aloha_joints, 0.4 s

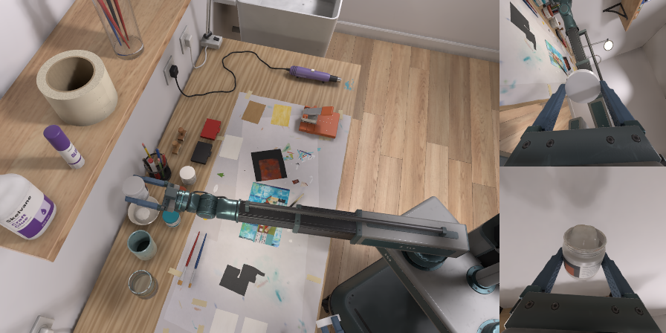R joints 38 165 160 0 16 5, 802 -760 211, 76 -59 27, 60 80 8, 66. L joints -9 60 43 90 -96 165, 487 -140 148, -26 -97 0, -25 7 97, 66. Torso joints 419. Camera 741 -158 1252, -25 -41 -88, -87 50 1
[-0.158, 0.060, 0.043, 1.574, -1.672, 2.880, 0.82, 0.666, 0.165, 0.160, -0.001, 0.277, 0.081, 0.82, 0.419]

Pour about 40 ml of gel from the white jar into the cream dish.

[-0.158, 0.059, 0.043, 1.574, -1.672, 2.880, 0.69, 0.668, 0.165, 0.160, -0.032, 0.278, -0.114, 0.70, 0.419]
